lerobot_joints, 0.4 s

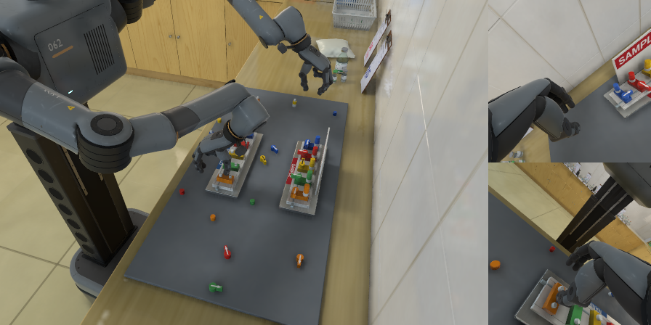R joints 72 17 -77 79 108 -97 -115, 429 52 73, 0 0 -100, -99 -17 0, 56, tips 17 10 124, 27 83 125, 6 83 125, -13 40 66. L joints 63 94 -84 106 63 -36 51, 606 424 176, 0 0 -100, -100 -9 0, 30, tips 17 -24 123, 26 -70 125, 6 -70 125, -13 -40 67. Torso joints 699. Base. Camera 786 -545 755, -29 66 -69, 92 40 0
{"right_j1.pos": 72.1, "right_j2.pos": 17.1, "right_j3.pos": -77.1, "right_j4.pos": 78.6, "right_j5.pos": 107.7, "right_j6.pos": -97.5, "right_j7.pos": -114.8, "right_grip.pos": 58, "right_thumb_x.pos": 16.7, "right_thumb_y.pos": 10.4, "right_thumb_z.pos": 123.9, "right_index_x.pos": 26.8, "right_index_y.pos": 82.6, "right_index_z.pos": 124.8, "right_middle_x.pos": 5.6, "right_middle_y.pos": 82.7, "right_middle_z.pos": 124.7, "right_ring_x.pos": -13.1, "right_ring_y.pos": 40.1, "right_ring_z.pos": 66.3, "left_j1.pos": 63.3, "left_j2.pos": 93.9, "left_j3.pos": -83.8, "left_j4.pos": 106.4, "left_j5.pos": 63.3, "left_j6.pos": -35.9, "left_j7.pos": 51.4, "left_grip.pos": 31, "left_thumb_x.pos": 17.0, "left_thumb_y.pos": -23.6, "left_thumb_z.pos": 123.2, "left_index_x.pos": 25.6, "left_index_y.pos": -70.0, "left_index_z.pos": 124.7, "left_middle_x.pos": 5.6, "left_middle_y.pos": -69.7, "left_middle_z.pos": 124.7, "left_ring_x.pos": -13.1, "left_ring_y.pos": -40.3, "left_ring_z.pos": 67.1, "t1.pos": 698.7, "forward.pos": 0.0, "left.pos": 0.0, "turn_left.pos": 0.0}

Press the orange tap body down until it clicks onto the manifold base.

{"right_j1.pos": 70.8, "right_j2.pos": 14.9, "right_j3.pos": -78.1, "right_j4.pos": 75.2, "right_j5.pos": 106.3, "right_j6.pos": -96.7, "right_j7.pos": -116.6, "right_grip.pos": 58, "right_thumb_x.pos": 16.9, "right_thumb_y.pos": 10.2, "right_thumb_z.pos": 123.9, "right_index_x.pos": 26.5, "right_index_y.pos": 82.8, "right_index_z.pos": 124.8, "right_middle_x.pos": 5.6, "right_middle_y.pos": 82.7, "right_middle_z.pos": 124.8, "right_ring_x.pos": -13.2, "right_ring_y.pos": 40.1, "right_ring_z.pos": 66.4, "left_j1.pos": 63.3, "left_j2.pos": 93.5, "left_j3.pos": -83.9, "left_j4.pos": 105.8, "left_j5.pos": 63.6, "left_j6.pos": -36.0, "left_j7.pos": 51.1, "left_grip.pos": 31, "left_thumb_x.pos": 17.1, "left_thumb_y.pos": -23.4, "left_thumb_z.pos": 123.2, "left_index_x.pos": 25.5, "left_index_y.pos": -70.2, "left_index_z.pos": 124.8, "left_middle_x.pos": 5.6, "left_middle_y.pos": -70.0, "left_middle_z.pos": 124.3, "left_ring_x.pos": -13.1, "left_ring_y.pos": -40.2, "left_ring_z.pos": 67.5, "t1.pos": 698.6, "forward.pos": 0.0, "left.pos": 0.0, "turn_left.pos": 0.0}
